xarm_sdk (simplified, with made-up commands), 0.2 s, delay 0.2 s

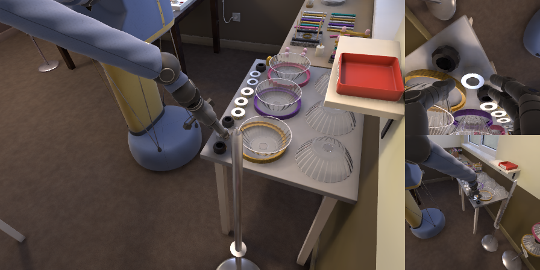R 708 -364 792, 20 39 -90, -89 45 0, 65, tips 0 -45 176, 15 43 178, -15 43 178. Base. Camera 1082 -972 1500, -42 56 -71, 85 51 -10
arm.set_servo_cartesian([708.3, -363.7, 792.4, -179.8, 25.9, -117.0])
arm.set_gripper_position(365)
arm.move_thumb(0.0, -44.9, 176.5)
arm.move_index(15.2, 43.0, 177.9)
arm.move_middle(-15.2, 43.0, 177.9)
base.move(0.0, 0.0, 0.0)

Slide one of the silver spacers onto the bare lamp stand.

arm.set_servo_cartesian([712.7, -357.7, 771.2, -179.7, 25.9, -117.0])
arm.set_gripper_position(367)
arm.move_thumb(0.0, -44.3, 176.3)
arm.move_index(15.2, 44.0, 177.9)
arm.move_middle(-15.2, 44.0, 177.9)
base.move(-0.2, 0.1, 0.0)
